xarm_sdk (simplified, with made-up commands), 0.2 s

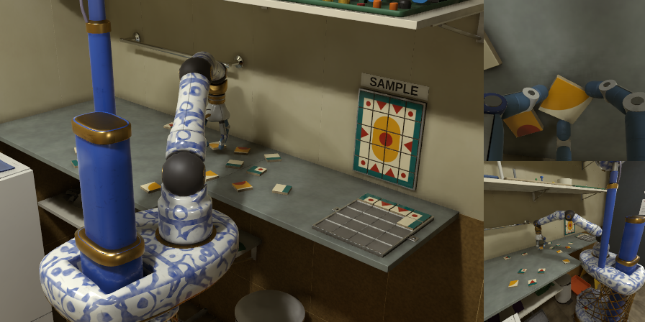R 510 397 38, 0 -1 -100, 29 96 -1, 50, tips 0 -30 146, 32 17 146, -30 16 146. Base. Camera -816 -1154 838, 63 67 -39, 73 -68 1
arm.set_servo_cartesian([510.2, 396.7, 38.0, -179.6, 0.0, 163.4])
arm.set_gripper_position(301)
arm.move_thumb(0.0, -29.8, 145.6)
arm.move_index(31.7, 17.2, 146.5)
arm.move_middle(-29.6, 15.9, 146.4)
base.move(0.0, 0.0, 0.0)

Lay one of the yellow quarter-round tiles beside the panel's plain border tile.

arm.set_servo_cartesian([512.6, 356.6, 54.6, -179.4, 0.5, 159.4])
arm.set_gripper_position(211)
arm.move_thumb(0.0, -26.7, 143.9)
arm.move_index(20.6, 13.9, 144.2)
arm.move_middle(-18.9, 12.6, 143.4)
